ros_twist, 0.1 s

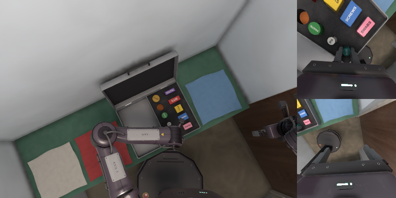R 388 -329 1134, 0 0 -100, 26 -97 0, 110. L 377 41 864, 18 -11 -98, -51 -86 0, 25. Base. Camera 335 175 2110, 18 0 -98, 2 -100 0

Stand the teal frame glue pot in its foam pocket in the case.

right_twist: {linear: {x: 0.000, y: 0.000, z: 0.000}, angular: {x: 0.00, y: 0.00, z: 0.00}}
right_gripper: {position: 0.110}
left_twist: {linear: {x: 0.000, y: 0.000, z: 0.000}, angular: {x: 0.00, y: 0.00, z: 0.00}}
left_gripper: {position: 0.039}
cmd_vel: {linear: {x: 0.000, y: 0.000}, angular: {z: 0.00}}
